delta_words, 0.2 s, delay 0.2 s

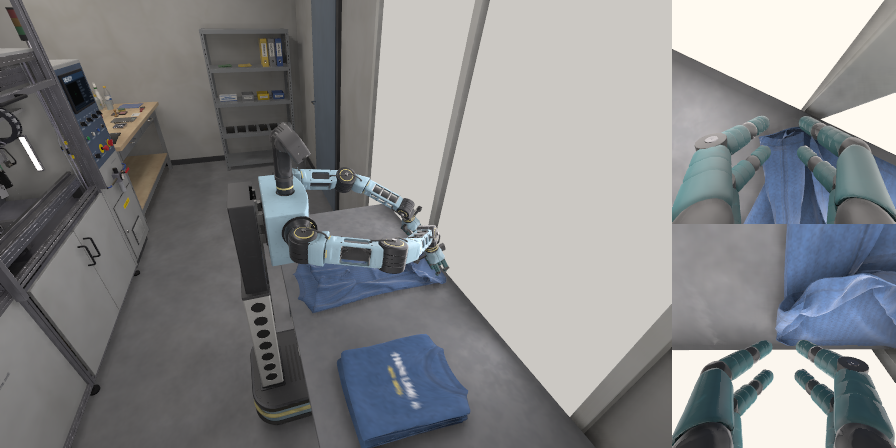R 446 893 993, 41 91 11, -28 1 96, 24, tips 19 -20 131, 19 20 131, -19 20 131, -19 -20 131. L 402 907 1275, 37 87 33, 67 0 -74, 30, tips 18 23 131, 19 -23 131, -19 -23 131, -19 23 131. Base. Camera 1810, 0 56 83, 100 -1 0

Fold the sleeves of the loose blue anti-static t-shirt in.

R right 6 down 22 away 4 tipaway 0t500500500i500500500m500500500r500500500 L left 3 down 19 ccw 3 open 1t500500500i500500500m500499500r500500500 B500500500
